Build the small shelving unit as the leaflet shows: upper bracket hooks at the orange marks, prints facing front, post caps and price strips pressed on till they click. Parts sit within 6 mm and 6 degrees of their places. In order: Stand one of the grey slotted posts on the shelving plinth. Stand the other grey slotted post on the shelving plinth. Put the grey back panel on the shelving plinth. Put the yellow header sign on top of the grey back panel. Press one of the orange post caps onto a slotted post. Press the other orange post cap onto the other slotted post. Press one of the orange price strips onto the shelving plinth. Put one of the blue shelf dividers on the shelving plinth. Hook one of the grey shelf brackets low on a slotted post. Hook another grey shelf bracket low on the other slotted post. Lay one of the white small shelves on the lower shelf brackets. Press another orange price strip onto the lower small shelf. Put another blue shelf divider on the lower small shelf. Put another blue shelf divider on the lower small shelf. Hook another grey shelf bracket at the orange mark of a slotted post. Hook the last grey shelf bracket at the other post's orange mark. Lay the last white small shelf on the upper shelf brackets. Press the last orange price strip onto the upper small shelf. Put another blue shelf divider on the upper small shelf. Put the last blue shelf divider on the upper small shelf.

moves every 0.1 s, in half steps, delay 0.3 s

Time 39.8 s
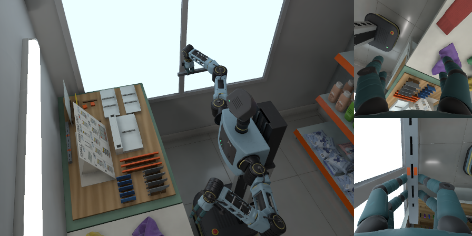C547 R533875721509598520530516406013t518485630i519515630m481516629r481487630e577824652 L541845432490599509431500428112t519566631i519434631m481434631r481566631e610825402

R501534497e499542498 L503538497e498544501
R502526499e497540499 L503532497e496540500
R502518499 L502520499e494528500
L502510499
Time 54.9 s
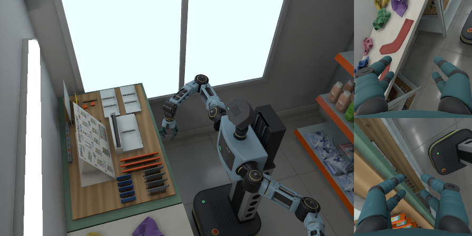C547 R497890582497599486597499477030t519477631i519524631m481523631r481476631e548839648 L608857364428568509558553562080t519547631i519451631m481451631r481549631e661842431

L540500462522454506500t500495500i500504500m500504500r500496500
L541500463522456506500t500495500i500505500m500505500r500496500
L540500462522456506500t500495500r500496500
L540500462522456506500t500495500i500505500m500505500r500496500
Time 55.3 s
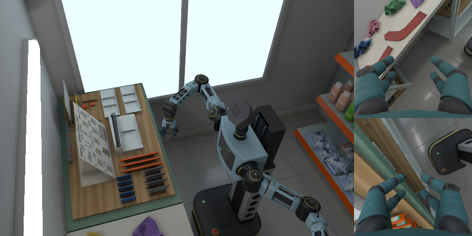C547 R497890582497599486597499477030t519477631i519524631m481523631r481476631e548839648 L615857357424565499538545581070t519542631i519455631m481455631r481545631e661841432

L540500462522454506500t500495500i500505500m500505500r500496500
L538500462521454504500t500495500i500505500m500505500r500495500
L539500464521454504500t500495500i500505500m500505500r500495500
L539500464522454506500t500495500i500505500m500505500r500495500
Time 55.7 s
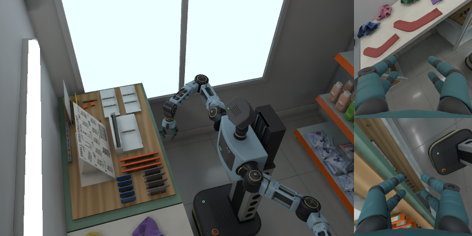C547 R497890582497599486597499477030t519477631i519524631m481523631r481476631e548839648 L622857350424563488514535593060t519536631i519460631m481460631r481541631e661840431

L540500462522454506500t500495500i500505500m500505500r500495500
L540500462522454506500t500495500i500505500m500505500r500495500
L540500462522456506500t500495500i500505500m500505500r500495500
L538500462522456506500t500494500i500505500m500505500r500495500
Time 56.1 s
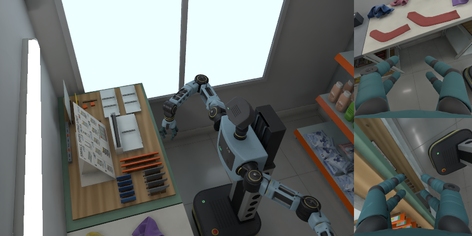C547 R497890582497599486597499477030t519477631i519524631m481523631r481476631e548839648 L628858344426563477489523597049t519530631i519465631m481465631r481536631e661839431

L535498464519458505500t500494500i500505500m500505500r500495500
L531498470517464504500t500494500i500506500m500506500r500494500
L523498477512472504500t500494500i500506500m500506500r500494500
L514500488507482501500t500494500i500506500m500506500r500494500
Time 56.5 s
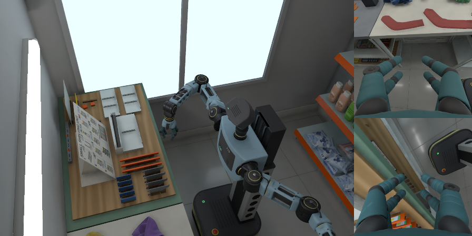C547 R497890582497599486597499477030t519477631i519524631m481523631r481476631e548839648 L635858337431564467464509593037t519524631i519471631m481471631r481530631e659837429

Lt500494500i500506500m500506500r500494500
L504498498t500494500i500506500m500506500r500494500
Lt500494500i500506500m500506500r500494500
L500498500t500494500i500506500m500506500r500494500
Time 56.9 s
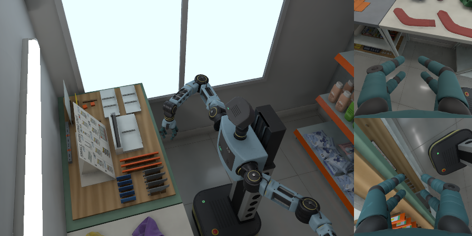C547 R497890582497599486597499477030t519477631i519524631m481523631r481476631e548839648 L639858333436566461449500586023t519516631i519477631m481477631r481524631e658835427

Lt500494500i500506500m500506500r500494500
Lt500495500i500506500m500506500r500494500
Li500506500m500506500r500494500
L498500501i500506500m500506500r500494500
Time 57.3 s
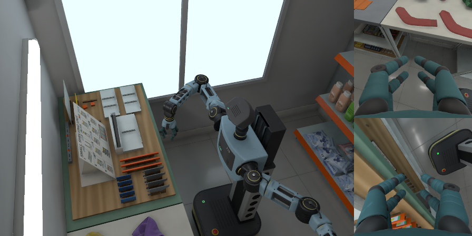C547 R497890582497599486597499477030t519477631i519524631m481523631r481476631e548839648 L640858332436566460447500585010t519509631i519484631m481484631r481517631e658835427

Li500506500m500506500r500494500
Li500506500m500506500r500494500
Lt500496498i500506497m500505498r500495498
Li500506497m500505498r500495498
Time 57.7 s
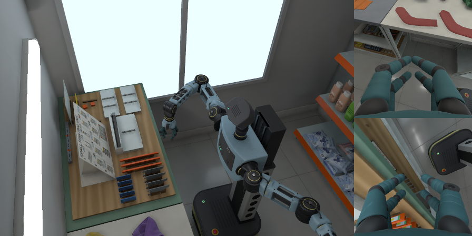C547 R497890582497599486597499477030t519477631i519524631m481523631r481476631e548839648 L640858332436566460447500585000t519505631i519490632m481490631r481511631e658835427

Lt500496498m500504498r500496498
Lt500496498i500506497m500505497r500495497
Lm500505498r500495498 B500500498
B500501494
Lt500497499m500504498 B501503487
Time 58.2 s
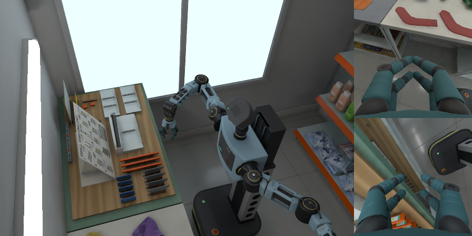C547 R497890582497599486597499477030t519477631i519524631m481523631r481476631e548839648 L640858332436566460447500585000t519505631i519492631m481494631r481507631e658835427

B501504480
Lr500496498 B501505474
Lt500497498i500505498 B502506467
B503508461
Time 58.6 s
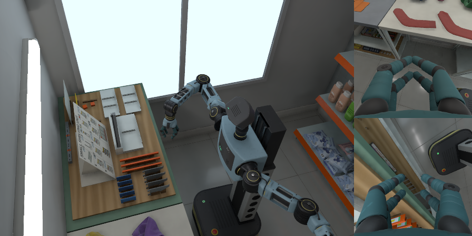C547 R499890584497599486597499474030t519477631i519524631m481523631r481476631e550839648 L634858331435566462450500586000t519504631i519492631m481494631r481507631e656835426

B503509455
Lt500498499 B503510449
B503510444
B503511440
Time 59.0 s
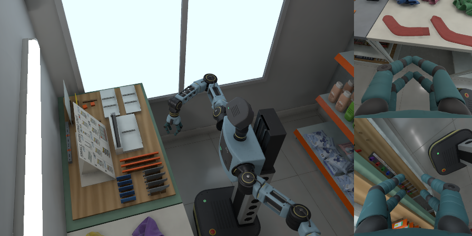C547 R505890592496599487593499464030t519477631i519524631m481523631r481476631e562839650 L612858325432566469459500591000t519505631i519492631m481494631r481507631e645835418

B504512435
B504514430
Li500504498 B504514427
B505514424
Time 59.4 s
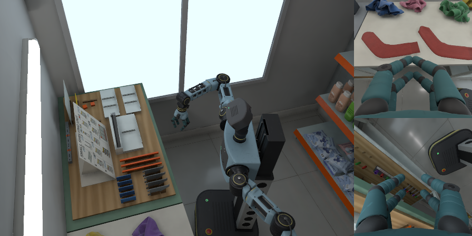C547 R517890604493599488585499448030t519477631i519524631m481523631r481476631e582839651 L575858322427566482476500597000t519505631i519492631m481494631r481507631e625835409

Lm500503498 B505515422
B505516420
Lr500497498 B505516418
Lt500498499 B506515417
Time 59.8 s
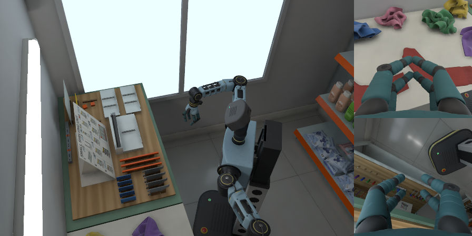C547 R535890615491599490571500430030t519477631i519524631m481523631r481476631e609839647 L528858328425566499499500600000t519505631i519492631m481494631r481507631e597835401

B506515417
B505516417
B505516418
B505515420
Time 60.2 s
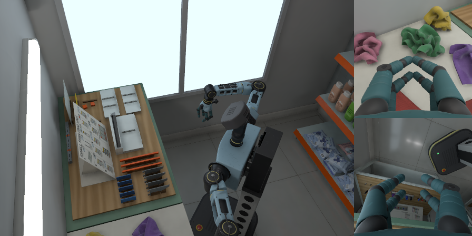C547 R558890623488599493552500414030t519477631i519524631m481523631r481476631e637839635 L478858347427566518524500597000t519505631i519492631m481494630r481507630e563835400

Lt500498499 B505515422
B505514424
B505514427
B504513430
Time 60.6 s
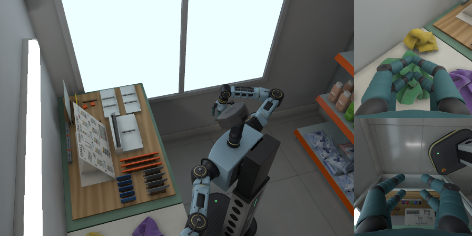C547 R581890624487599496529500404030t519477631i519524631m481523631r481476631e661839617 L435858377434566535547500588000t519505631i519492631m481494630r481507630e531835407

B504512434
B504512439
B503511444
B503510449
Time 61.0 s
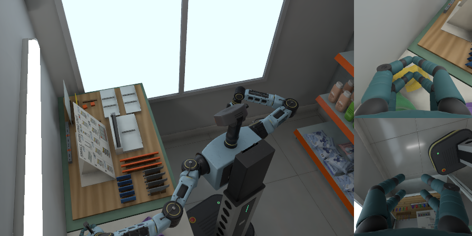C547 R602890621486599499507499400030t519477631i519524631m481523631r481476631e678839595 L405858412443566549566500575000t519505631i519492631m481494630r481507630e504835421

Li500503498 B503509455
B502507461
B501506466
B501505473
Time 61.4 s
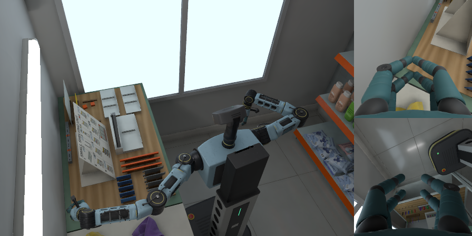C547 R616890615486599501490500401030t519477631i519524631m481523631r481476631e688839576 L387858442452566558577500563000t519505631i519492631m481494630r481507630e486835435

Lt500499499 B501504480
B501503486
B501502493
Lt500498499
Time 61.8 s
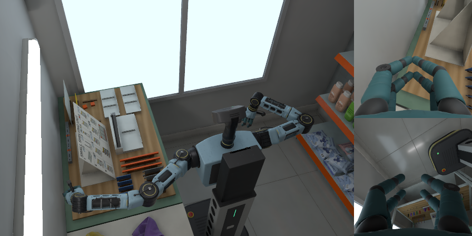C547 R624890611486599502480500402030t519477631i519524631m481523631r481476631e692839564 L380858461458566562583500556000t519505631i519492630m481494630r481507630e476835445

hold
hold
hold
R500502500 L502502499
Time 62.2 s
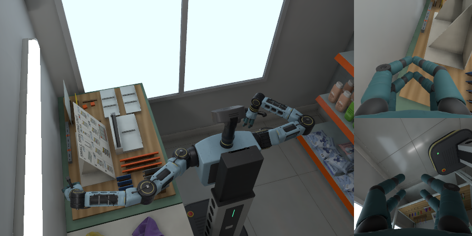C547 R626890610486599502478499402030t519477631i519524631m481523631r481476631e693839561 L378858465459566563584500554000t519505630i519492630m481494630r481507630e474835448

R500504500 Li500504499
L502502499
hold
hold
L492512518503500503500
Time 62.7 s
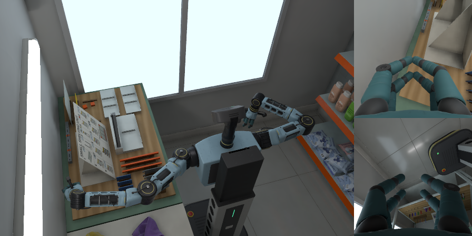C547 R626891610486599502479499402030t519477631i519524631m481523631r481476631e693839561 L378858464459566563584500554000t519505630i519492630m481494630r481507630e474835448

L483526537509502505500
L474542556512502508500
L467552570515502509500
L463558578517502510500
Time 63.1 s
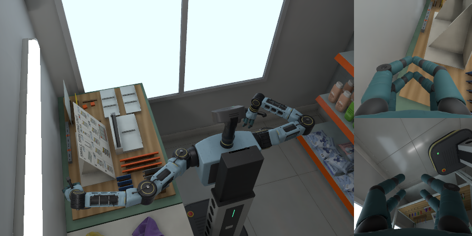C547 R626891610486599502479499402030t519477631i519524631m481523631r481476631e693839561 L378859465459566563584500554000t519505630i519492631m481494630r481507630e474836447

L462560581518504512500
L463558583518504512500
L464554584518502512500
L465546582518502512500
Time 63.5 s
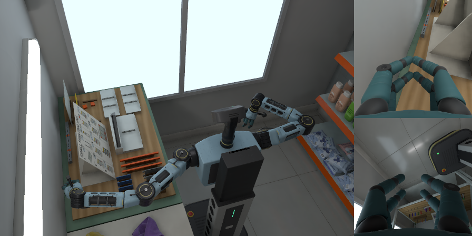C547 R626891610486599502479499402030t519477631i519524631m481523631r481476631e693839561 L373867475457559569585500553000t519505630i519492631m481494630r481507630e472842449

L469538580518500512500
L472532579518500512500
L474526578518500512500
L475522575517500510500
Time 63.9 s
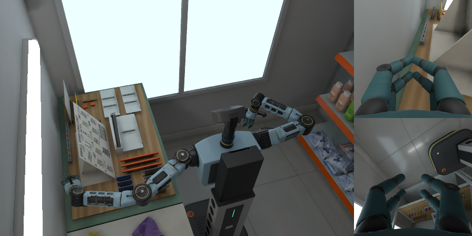C547 R626891610486599502479499402030t519477631i519524631m481523631r481476631e693839561 L366876489455548575586500552000t519505630i519492631m481494630r481507630e468851453

L475516571514500507500
L479512565509500505500
L482506562506500504500
L483504559
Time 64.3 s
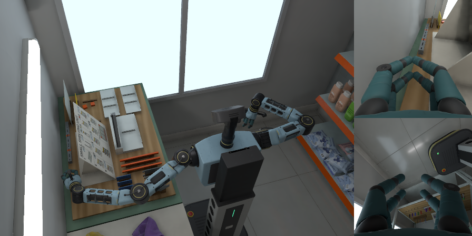C547 R626891610486599502478499402030t519477631i519524631m481523631r481476631e693839561 L361881502452537580586501551000t519505630i519492631m481494630r481507630e464857459

L485502558
L485500558
L485500556
L486498554
